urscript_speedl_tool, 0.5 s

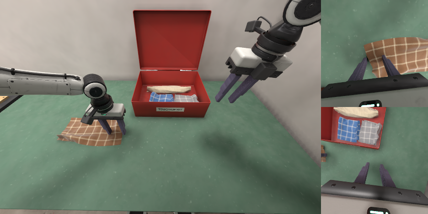R 234 268 305, -10 98 14, 99 11 0, 40. L -208 465 290, -1 100 0, -100 -1 2, 58. Base. Head 0 46. Camera 1281, 0 72 70, 100 0 0

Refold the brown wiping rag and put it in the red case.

speedl(in_tool([0.000, 0.000, 0.000, 0.00, 0.00, 0.00]), a=5) # right
rq_move(175) # right
speedl(in_tool([0.000, -0.004, -0.003, -0.10, 0.00, -0.22]), a=5) # left
rq_move(139) # left
set_base([0.000, 0.000, 0.000])
set_head([0.00, 0.00])
